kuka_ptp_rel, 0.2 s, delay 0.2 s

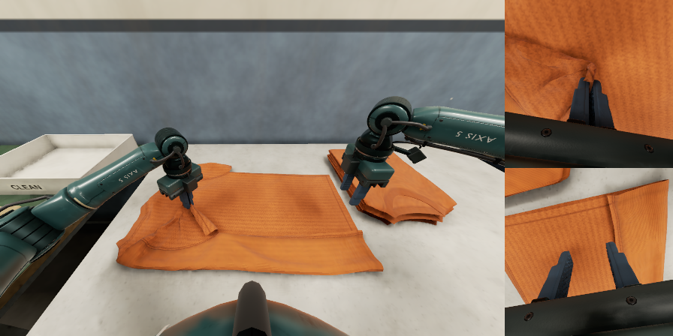R joints 106 58 -101 110 -81 90 -39, 426 -259 925, -1 0 -100, -100 -1 1, 43. L joints 61 39 -57 100 -109 109 110, 461 198 843, -4 3 -100, 85 -53 -5, 3. Torso joints 310. Base. Head 0 38. Camera 116 0 1251, 79 0 -61, 0 -100 0

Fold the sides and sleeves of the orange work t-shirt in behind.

R: PTP_REL {A1 -0.06, A2 0.02, A3 -0.04, A4 0.05, A5 -0.07, A6 -0.08, A7 0.02}
L: PTP_REL {A1 0.40, A2 -0.14, A3 -0.81, A4 -0.53, A5 0.27, A6 -0.25, A7 0.06}
L: GRIP(0.0)
